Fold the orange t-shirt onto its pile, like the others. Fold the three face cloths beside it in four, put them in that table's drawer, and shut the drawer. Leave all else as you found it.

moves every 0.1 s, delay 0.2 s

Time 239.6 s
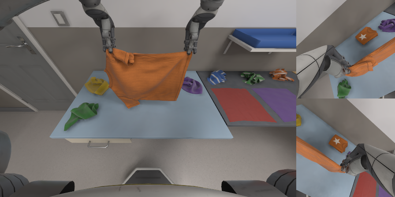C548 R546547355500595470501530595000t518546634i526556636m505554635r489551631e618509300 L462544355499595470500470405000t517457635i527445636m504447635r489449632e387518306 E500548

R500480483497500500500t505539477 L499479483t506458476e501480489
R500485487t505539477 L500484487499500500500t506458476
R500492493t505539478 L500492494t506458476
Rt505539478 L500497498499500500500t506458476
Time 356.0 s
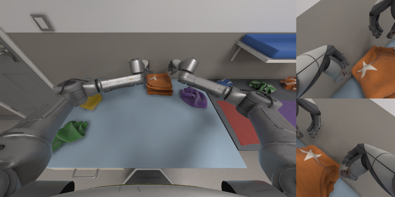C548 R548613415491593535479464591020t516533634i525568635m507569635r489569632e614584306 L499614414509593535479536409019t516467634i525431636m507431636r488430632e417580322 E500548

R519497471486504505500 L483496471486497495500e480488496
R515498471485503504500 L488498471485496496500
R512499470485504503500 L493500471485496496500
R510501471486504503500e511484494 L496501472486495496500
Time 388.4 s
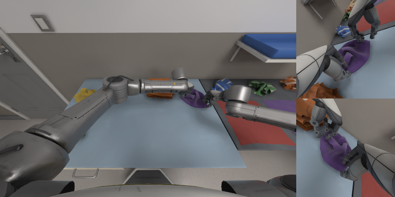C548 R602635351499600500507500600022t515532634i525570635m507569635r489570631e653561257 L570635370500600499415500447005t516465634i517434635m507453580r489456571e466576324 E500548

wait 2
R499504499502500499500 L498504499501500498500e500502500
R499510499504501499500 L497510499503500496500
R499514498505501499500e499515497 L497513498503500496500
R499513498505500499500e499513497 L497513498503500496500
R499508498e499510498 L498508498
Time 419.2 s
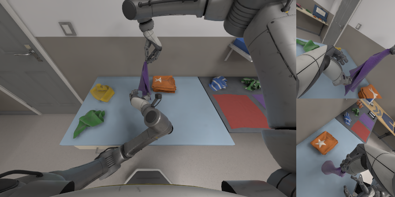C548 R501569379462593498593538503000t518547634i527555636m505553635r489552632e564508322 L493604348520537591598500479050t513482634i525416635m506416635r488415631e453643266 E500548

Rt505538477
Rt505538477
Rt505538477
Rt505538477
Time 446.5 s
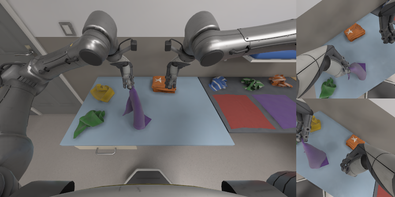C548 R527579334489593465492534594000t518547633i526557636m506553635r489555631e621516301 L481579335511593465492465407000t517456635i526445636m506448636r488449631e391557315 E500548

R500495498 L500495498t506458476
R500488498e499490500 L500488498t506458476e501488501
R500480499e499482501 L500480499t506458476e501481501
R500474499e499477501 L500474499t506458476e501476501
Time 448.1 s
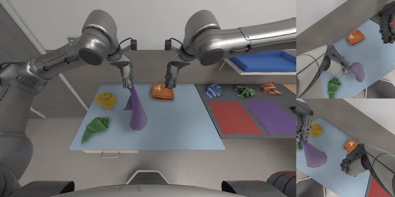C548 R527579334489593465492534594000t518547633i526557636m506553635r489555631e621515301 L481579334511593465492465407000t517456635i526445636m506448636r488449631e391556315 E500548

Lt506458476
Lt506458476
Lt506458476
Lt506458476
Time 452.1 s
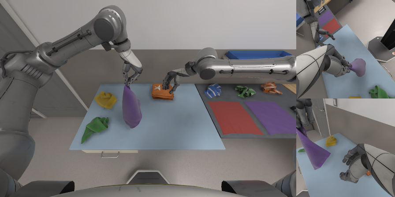C548 R530601351467588465449514585034t514526634i525576635m506576635r489576631e632539297 L477578341458591500409458503000t518454634i527444636m506450634r488449631e397550319 E500548

R498508506500496503500 L498499500501516501500t505460477e504498502
R497509506500495503500e496505506 L498500500500516501500t505460477e501490500
R497508506500495504500e495512507 L498499500500516501500t505460477
R497507505500496504500e495515507 L498499500501516500500t505460477
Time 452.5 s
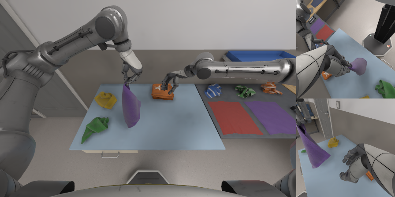C548 R530606354464586463443511582034t514526634i525576635m506576635r489576631e631542299 L476578342458590511413457523000t518453634i527444636m506451634r488449631e398548319 E500548

R498507505500496503500e494512507 L498499500501516500500t505461477
R498507505500496503500 L498499500500515500500t505461477e504501502
R497507506499496503500 L497499500500515500500t505461477e502495501
R496505506499496503500 L497498500500516500500t505461477e499487499
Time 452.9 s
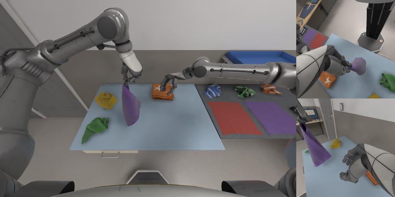C548 R529609357462584461438508578034t514526634i525576635m506576635r489576631e630546300 L476579343461590520420456540000t518453634i527444636m506451634r488449631e398548320 E500548

R496506505499496503500 L497500500500516500500t505461477
R495506504499496503500 L497499500500516500500t505461477
R496505505499497503500 L498499500500516500500t505461477e502499501
R495506505499497503500 L498499500500515500500t505461477e501494500
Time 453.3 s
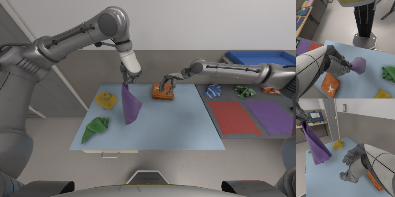C548 R527612360461581457433506574034t514526634i525576635m506576635r489576631e627552304 L475579344468590530433456560000t518453634i527444636m506452634r488449631e398545320 E500548

R496505505500496503500 L497499500500515500500t505461477e500488499
R495505504499496503500 L497499500500516500500t505461477
R495504505499496503500 L497498500500516500500t505461477
R494506505499496503500 L497500500500516500500t505461477e503496501
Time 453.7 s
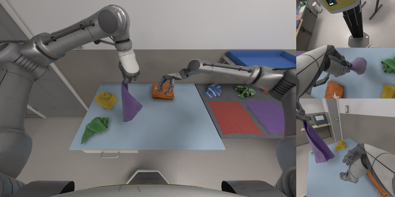C548 R526615362460579454428504570034t514526634i525576635m506576635r489576631e624557306 L475578345475590536449456574000t518453634i527444636m506452634r488449631e398541319 E500548

R494505505499497503500 L497500500500516500500t505461477e501488499
R494504504499497503500 L497499500500516500500t505461477
R494503504500496503500 L497498500500515500500t505461478
R495503503500496502500 L498499500500513500500t505461477e502498501
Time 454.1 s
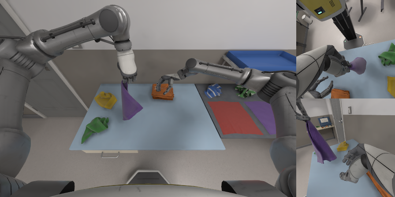C548 R524617364459576450425502566034t514526634i525576635m506576635r489576631e621561308 L474578345484590540465456583000t518453634i527444636m506452633r488449631e398539318 E500548

R496502503499498502500 L499499500500511501500t505461477e501494500
R497501501499499501500 L499499499500507501500t505461477
Lt505462477
Lt505462477
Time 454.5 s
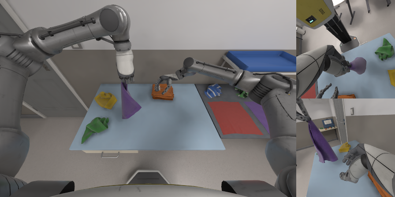C548 R522619366458574447422500562034t514526634i525576635m506576635r489576631e617566310 L474578346492590543484456588000t518452634i527443637m506453633r488449631e398537318 E500548

Lt505462477
Lt505462477
Lt505462477
Lt505462477
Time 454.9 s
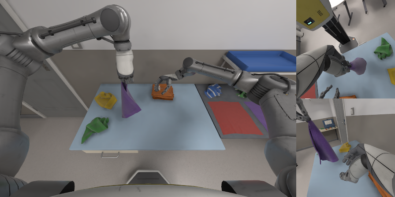C548 R521619366459574447421500562034t514526634i525576635m506576635r489576631e616566311 L474578346492590543485457589000t518452634i527443637m506453633r488449631e398537318 E500548

Lt505462477
Lt505462477
Lt505462477
Lt505462477
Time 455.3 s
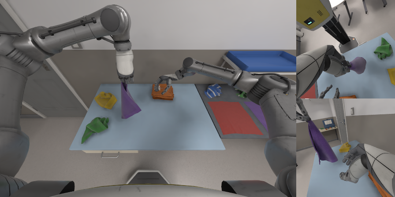C548 R521619366459574447421500562034t514526634i525576635m506576635r489576631e616566310 L474578346492590543484457589000t518452634i527443637m506453633r488449631e398537318 E500548

Lt505462477
Lt505462477
Lt505462477
Lt505462477
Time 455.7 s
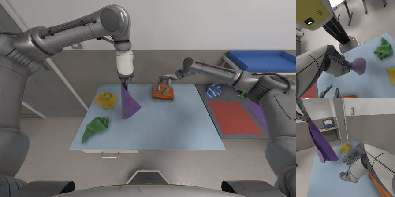C548 R521619366459574447421500562034t514526634i525576635m506576635r489576631e616566310 L474578346492590543484457589000t518452634i527443637m506453633r488449631e398537318 E500548

Lt505462477
Lt505462477
Lt505462477
Lt505462477
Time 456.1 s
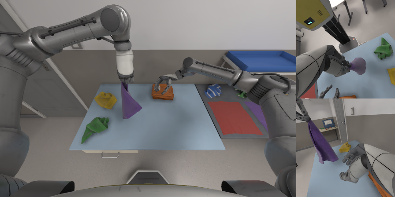C548 R521619366459574447421500562034t514526634i525576635m506576635r489576631e616566310 L474578346492590543484457589000t518452634i527443637m506453633r488449631e398537318 E500548

Lt505462477
Lt505462477
Lt505462477
Lt505462477
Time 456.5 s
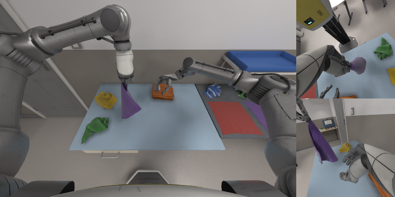C548 R521619366459574447421500562034t514526634i525576635m506576635r489576631e616566310 L474578346492590543484457589000t518452634i527443637m506453633r488449631e398537318 E500548

Lt505462477
Lt505462477
Lt505462477
Lt505462477
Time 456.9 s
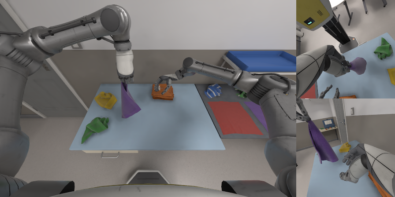C548 R521619366459574447421500562034t514526634i525576635m506576635r489576631e616566310 L474578346492590543484457589000t518452634i527443637m506453633r488449631e398537318 E500548

Lt505462477
Lt505462477
Lt505462477
Lt505462477
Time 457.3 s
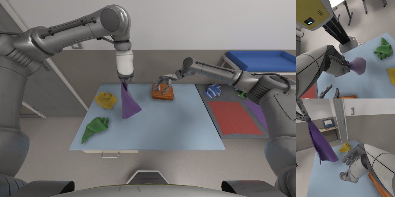C548 R521619366459574447421500562034t514526634i525576635m506576635r489576631e616566310 L474578346492590543484457589000t518452634i527443637m506453633r488449631e398537318 E500548

Lt505462477
Lt505462477
Lt505462477
Lt505462477
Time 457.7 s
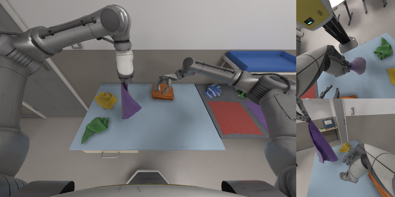C548 R521619366459574447421500562034t514526634i525576635m506576635r489576631e616566310 L474578346492590543484457589000t518452634i527443637m506453633r488449631e398537318 E500548

Lt505462477
Lt505462477
Lt505462477
Lt505462477
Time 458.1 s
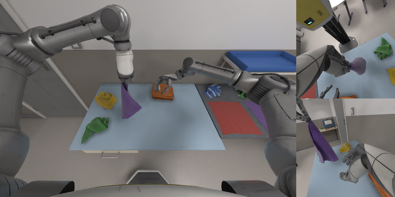C548 R521619366459574447421500562034t514526634i525576635m506576635r489576631e616566310 L474578346492590543484457589000t518452634i527443637m506453633r488449631e398537318 E500548

Lt505462477
Lt505462477
Lt505462477
Lt505462477
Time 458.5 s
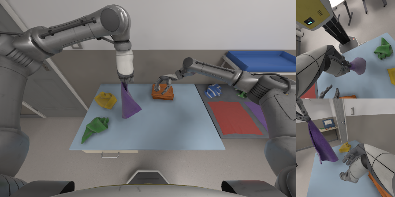C548 R521619366459574447421500562034t514526634i525576635m506576635r489576631e616566310 L474578346492590543484457589000t518452634i527443637m506453633r488449631e398537318 E500548

Lt505462477
Lt505462477
Lt505462477
Lt505462477
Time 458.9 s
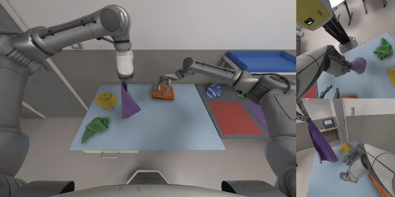C548 R521619366459574447421500562034t514526634i525576635m506576635r489576631e616566310 L474578346492590543484457589000t518452634i527443637m506453633r488449631e398537318 E500548

Lt505462477
Lt505462477
Lt505462477
Lt505462477
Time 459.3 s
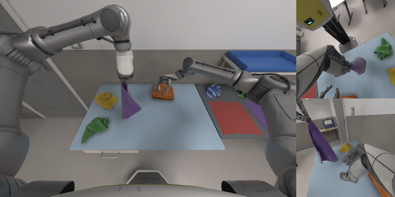C548 R521619366459574447421500562034t514526634i525576635m506576635r489576631e616566310 L474578346492590543484457589000t518452634i527443637m506453633r488449631e398537318 E500548

Lt505462477
Lt505462477
Lt505462477
Lt505462477
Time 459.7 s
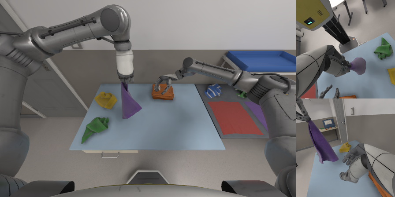C548 R521619366459574447421500562034t514526634i525576635m506576635r489576631e616566310 L474578346492590543484457589000t518452634i527443637m506453633r488449631e398537318 E500548

Lt505462477
Rm500499500 Lt505462477
R497499494500502501500r500498500 Lt505462477
R494499488500505501500t501509498i499496499m500497499 Lt505462477
R491500482499508502500t500501500i500499500m500499500r500499500 Lt505462477
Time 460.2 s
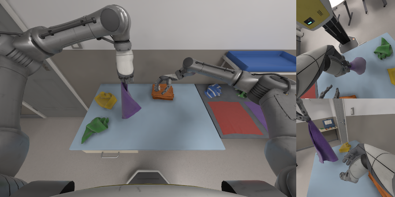C548 R521619366458574447422500562034t514526634i525576635m506575635r489576631e617566310 L474578346492590543484457589000t518452634i527443637m506453633r488449631e398537318 E500548

R488500478498510502500t500505499i499498500m500498499r500499500 Lt505462477
R486501477498512503500t499496501i500503501m500501500r500501500 Lt505462477
R485501478498512503500t499499500i500501500m500499500r500499500e509484495 Lt505462477
R484502479498512503500t500508498i500495499m500497499e503480500 Lt505462477
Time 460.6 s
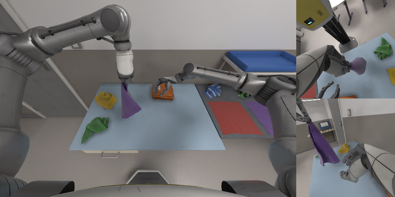C548 R517619359450572452430499571028t515530633i525574635m506573635r489574631e623563306 L474578346492590543484457589000t518452634i527443637m506453633r488449631e398537318 E500548

R484503482498513503500t501519495i499489497m500494498r500499500e498475504 Lt505462477
R485503483498511503500t499497501i500502501m500501501e500496500 Lt505462477
R486502484498509503500t498492502i501504501e505529492 Lt505462477
R486503486498509502500e508552485 Lt505462477
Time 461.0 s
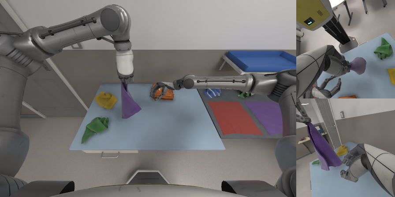C548 R510620352439568460444499583013t517540631i524568633m506570633r489574631e624555306 L474578346492590543484457589000t518452634i527443637m506453633r488449631e398537319 E500548

R486504488498511503500e504562482 Lt505462477
R484505490499512504500 Lt505462477
R483509491499513505500 Lt505462477
R482513493498513505500 Lt505462477
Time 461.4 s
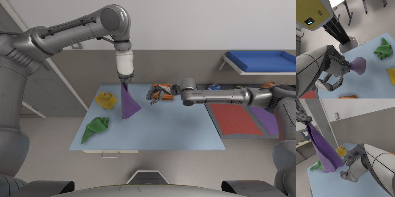C548 R505621348433566465454500589029t515528634i525574635m506574636r489574631e626572300 L474578346492590543484457589000t518452634i527443637m506453633r488449631e398537319 E500548

R482515494498511505500 Lt505462477
R481516494499509504500 Lt505462477
R481515494 Lt505462477
R482514494500502501500 Lt505462477
